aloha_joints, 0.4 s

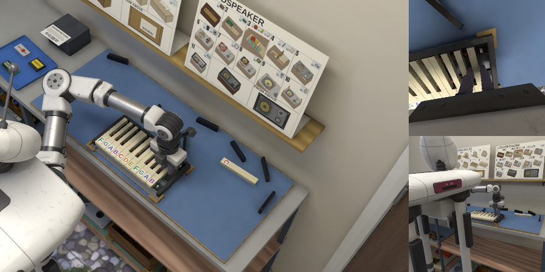R joints -46 107 76 123 68 92 -79, 600 -124 44, 0 0 -100, 1 -100 0, 17. Torso joints 447. Base. Camera -78 -715 1480, 48 33 -81, 65 -76 7
[-0.810, 1.876, 1.327, 2.143, 1.181, 1.599, -1.385, 0.15, 0.447, 0.000, 0.000, 0.000]

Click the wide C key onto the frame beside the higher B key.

[-0.812, 1.883, 1.314, 2.137, 1.168, 1.608, -1.381, 0.15, 0.447, 0.000, 0.000, 0.000]
